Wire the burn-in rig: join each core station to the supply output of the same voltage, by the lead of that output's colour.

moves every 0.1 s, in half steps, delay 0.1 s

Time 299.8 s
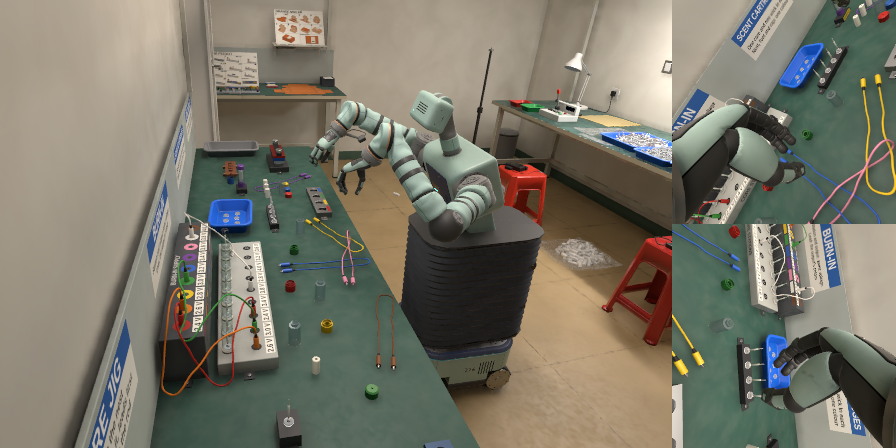C526 R488630630469592524434497425026t513520604i520559605m506559605e522604709 L514630566500600501599500485021t513477605i520444606m506444605e578632521

hold
R500504500498502498500t500501500 L497496506504494499500t500505500i500496500m500495500
R498512500496502498500t500506499i500498500m500498499 L490494513509486495500
R494526497493504495500t500502500i500499500m500498500 L481494520516476488500
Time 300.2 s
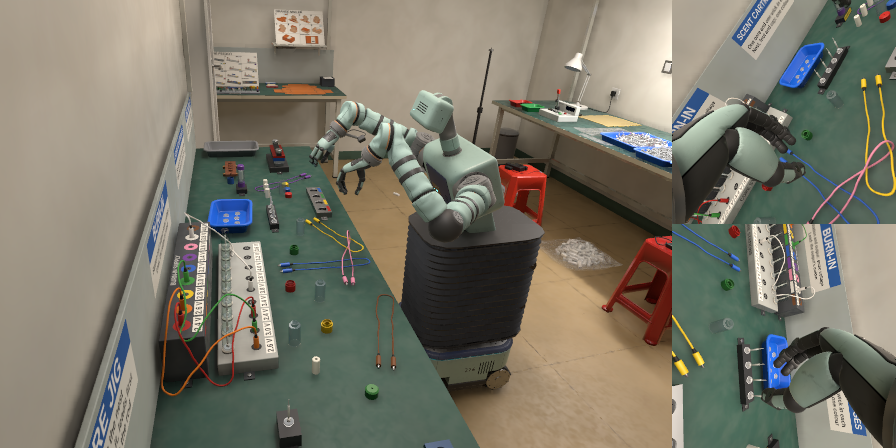C526 R487631629471593523433498425025t513521604i520559605m506559605e521605709 L513630566501600503599499488025t513480605i520442606m506442605e577631522

R491536495491506491500t500503500 L474496527520468484500
R489542493491506489500t500508498i499497499m500496499 L470494530524462483500
R489544493489506489500t500501500i500500501m500499500 L468494530526460483500
R489544493489506489500t500505499i500497500m500497499 L468494530526460483500
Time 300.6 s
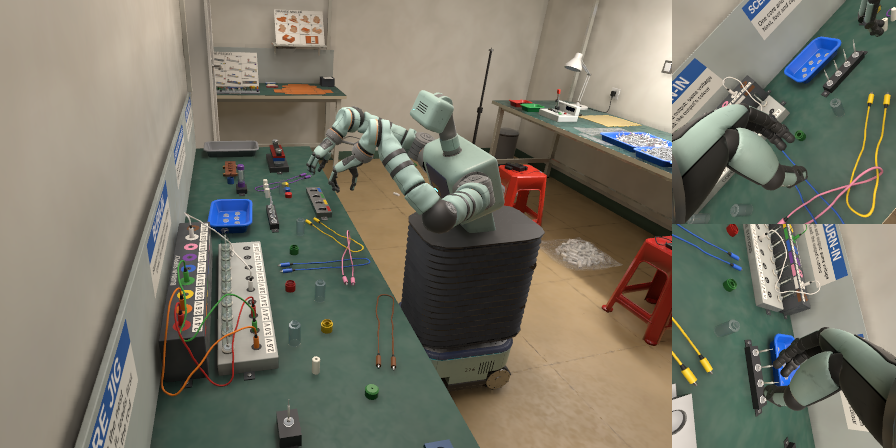C526 R485640627478596519430498428016t513527603i520556605m506555604e519611709 L507629572511597521598487512030t512482605i520440606m506439605e571625526

R489544493489508491500t500495501i501500500m500501501 L470494530524460483500
R489544491489508491500 L470494530524460483500e468490530
R487544490489506489500 L470496530526460483500
R487546492489506489500 L470496530526460483500
